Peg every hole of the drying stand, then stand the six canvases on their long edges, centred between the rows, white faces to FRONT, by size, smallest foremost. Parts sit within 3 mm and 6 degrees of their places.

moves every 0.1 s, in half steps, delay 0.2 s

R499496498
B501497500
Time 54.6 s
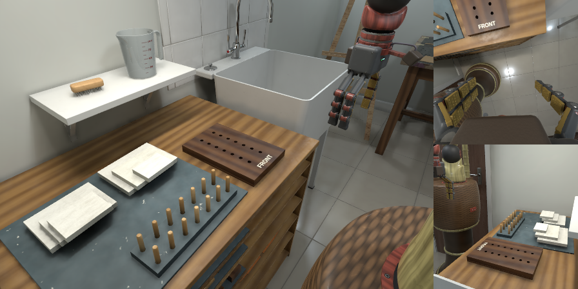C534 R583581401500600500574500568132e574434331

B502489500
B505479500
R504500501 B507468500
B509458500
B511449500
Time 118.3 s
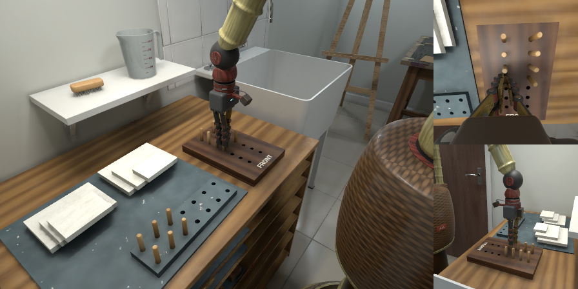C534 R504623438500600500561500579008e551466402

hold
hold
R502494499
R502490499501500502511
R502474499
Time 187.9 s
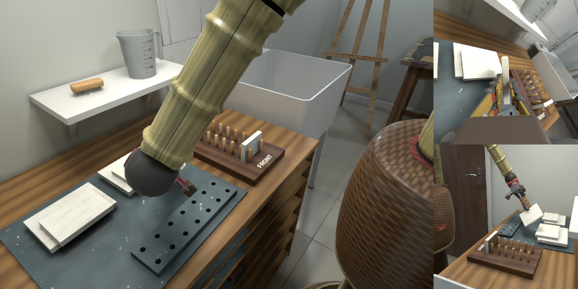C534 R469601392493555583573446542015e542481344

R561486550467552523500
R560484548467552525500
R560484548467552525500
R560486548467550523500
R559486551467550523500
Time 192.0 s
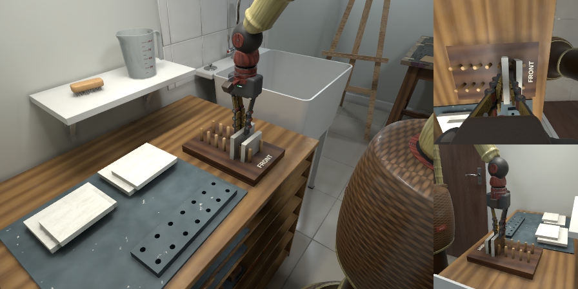C534 R519611436501600500579499439015e571464390

hold
hold
R504494501501500502507
R504480499
R501464498
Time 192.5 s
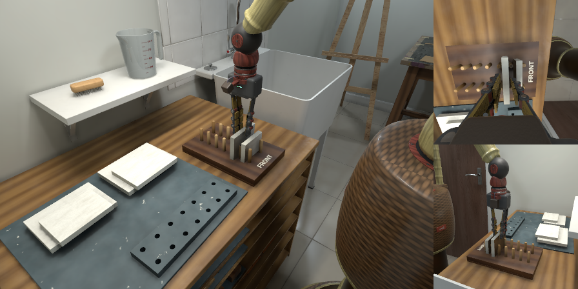C534 R518611436501600500579499439026e572464390

R479458477505492497500
R454464452510480491500
R437476436521464484500
R435490434529452478500
R437498436533446475500
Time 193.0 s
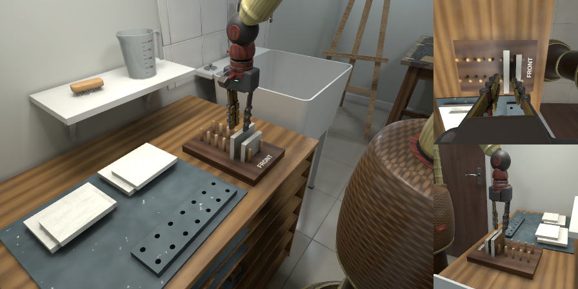C534 R512603430504600507585500447030e569460382

R443502441533444475500
R446502446531444475500
R446504446531444475500
R444504445533442477500
R444508445533442477500
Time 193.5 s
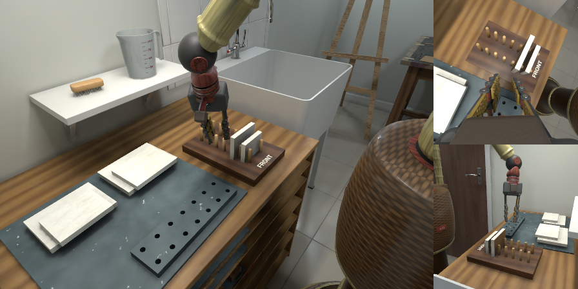C534 R496604414515590541599487493030e555467365

R444508445533444477500
R444510445533444475500
R446510444533442475500
R446510444533442475500
R446510444533444477500
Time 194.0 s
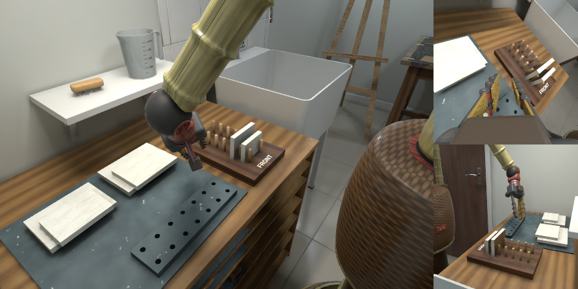C534 R480607398503570572585460535030e544479348

R444512445533444477500
R444512445533442475500
R444512445533442475500
R444514445533442475500
R446516444533442475500
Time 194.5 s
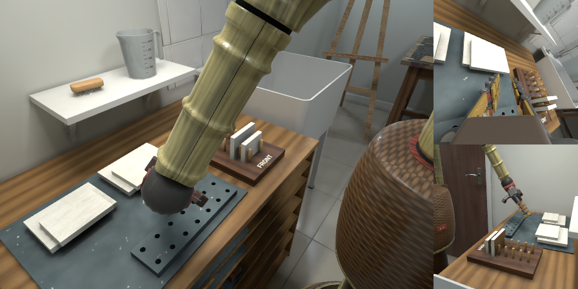C534 R464610383475547585547430553030e539492335

R446516444531442475500
R446516444531442475500
R444518445533442475500
R443520443533444475500
R443524441527450478500
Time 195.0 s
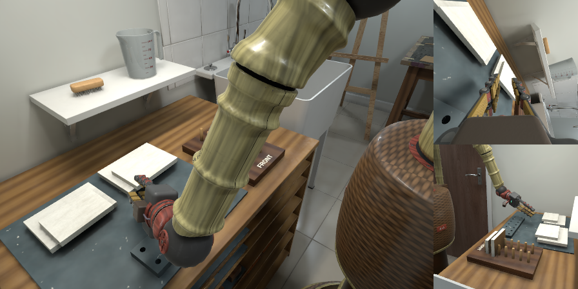C534 R448615367441532574502409541030e537501329

R443528443522460482500
R455528454513474488500
R469524471507488494500
R486514487
R498502499500498500500
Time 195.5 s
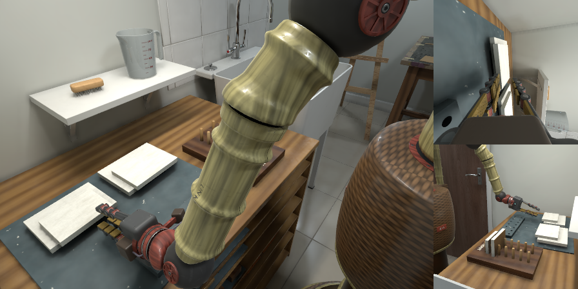C534 R433623352423529556477404518030e533510326

hold
hold
hold
hold
R490504509
